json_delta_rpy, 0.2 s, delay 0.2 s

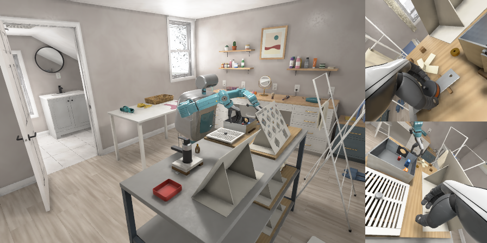R 550 -210 193, 0 0 -100, 40 92 0, 27, tips 15 26 125, 21 68 126, 5 68 126. L 531 325 52, 0 0 -100, -100 -2 0, 43, tips 15 -17 124, 21 -75 126, 4 -75 126. Base. Camera 1250 -1461 665, -66 68 -32, 73 69 -4

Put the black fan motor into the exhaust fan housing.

{"left": {"position": {"x": 0.1, "y": -0.1, "z": 3.6}, "grip": 0.25, "thumb": {"thumb_x": -0.8, "thumb_y": 6.3, "thumb_z": 2.0}, "index": {"index_x": 0.2, "index_y": -4.0, "index_z": 1.0}, "middle": {"middle_x": -0.3, "middle_y": -1.4, "middle_z": 0.0}}}
